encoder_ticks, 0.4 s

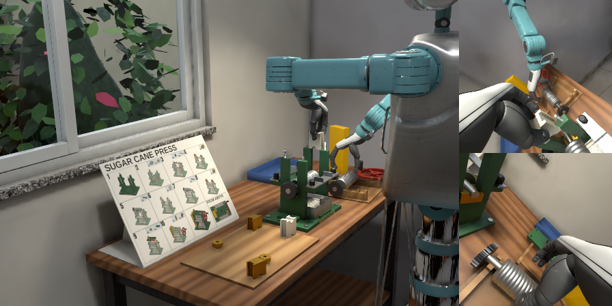R joints 80 61 -122 118 14 -48 93, 413 -271 93, 0 0 -100, 100 7 0, 67, tips 15 6 125, 21 87 126, 4 87 126. L joints 92 14 -98 89 99 -47 -19, 426 -73 254, 1 2 -100, -1 100 2, 23, tips 15 -27 125, 22 -64 126, 4 -65 125. Torso joints 406. Base. Camera -343 1433 647, 58 -77 -26, -80 -60 -2
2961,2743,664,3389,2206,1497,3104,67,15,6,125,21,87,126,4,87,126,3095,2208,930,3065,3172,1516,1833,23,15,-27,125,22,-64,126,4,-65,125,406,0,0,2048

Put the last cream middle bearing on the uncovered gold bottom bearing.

2961,2743,664,3390,2206,1497,3104,67,15,5,125,21,88,126,4,87,126,3087,2207,927,3063,3167,1521,1831,8,16,-35,123,21,-59,123,4,-63,124,406,0,0,2048
